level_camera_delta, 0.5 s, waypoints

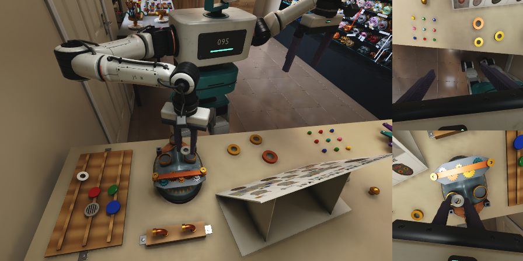R -16 477 395, 0 100 0, -98 0 22, 35. L 404 296 662, 0 100 0, -93 0 -38, 128. Base. Camera 610, 3 70 71, 100 -4 0

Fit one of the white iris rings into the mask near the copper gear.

R515525505500500500494 L501500500500500500500 B500500500
